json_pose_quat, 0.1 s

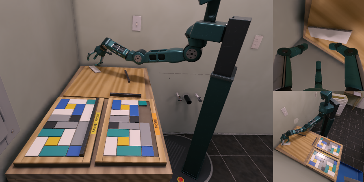R 830 90 95, 59 19 -79, -49 86 -15, 68, tips 0 -43 153, 37 21 153, -36 21 153. Base. Camera -156 1027 565, 45 -75 -49, -84 -54 6
{"arm": {"position": [0.830, 0.090, 0.095], "rotation": [0.327, -0.266, 0.907, 0.011], "gripper": 0.068, "thumb": [0.000, -0.043, 0.153], "index": [0.037, 0.021, 0.153], "middle": [-0.036, 0.021, 0.153]}, "base": [0.000, 0.000, 0.000]}

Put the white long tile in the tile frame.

{"arm": {"position": [0.833, 0.090, 0.093], "rotation": [0.321, -0.338, 0.884, -0.036], "gripper": 0.069, "middle": [-0.037, 0.021, 0.153]}}
